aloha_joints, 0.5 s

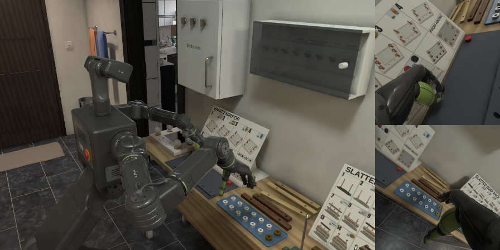R joints 92 112 -75 128 -91 68 -161, 322 -443 207, -1 0 -100, 100 -1 -1, 96, tips 15 -12 123, 21 106 124, 4 106 125, -13 107 122, -28 104 102. L joints 75 30 -86 95 57 -56 35, 535 32 50, -1 0 -100, -81 59 1, 9, tips 15 -31 124, 16 -64 125, 7 -45 62, -10 -43 56, -22 -42 51. Torso joints 355. Base. Camera -329 -1118 831, 51 77 -38, 83 -56 0
[1.313, 0.528, -1.498, 1.653, 1.001, -0.975, 0.602, 0.09, 0.015, -0.031, 0.124, 0.016, -0.064, 0.125, 0.007, -0.045, 0.062, -0.010, -0.043, 0.056, -0.022, -0.042, 0.051, 1.599, 1.949, -1.316, 2.231, -1.596, 1.193, -2.818, 1.00, 0.015, -0.012, 0.123, 0.021, 0.106, 0.124, 0.004, 0.106, 0.125, -0.013, 0.107, 0.122, -0.028, 0.104, 0.102, 0.355, 0.000, 0.000, 0.000]

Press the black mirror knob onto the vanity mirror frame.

[1.419, 0.738, -1.435, 1.779, 1.199, -1.039, 0.466, 0.00, 0.016, -0.042, 0.121, 0.017, -0.054, 0.122, 0.007, -0.045, 0.062, -0.010, -0.042, 0.056, -0.021, -0.041, 0.052, 1.600, 1.948, -1.313, 2.231, -1.594, 1.196, -2.817, 1.00, 0.015, -0.012, 0.123, 0.021, 0.106, 0.124, 0.004, 0.106, 0.125, -0.013, 0.107, 0.122, -0.028, 0.104, 0.102, 0.354, 0.000, 0.000, 0.000]
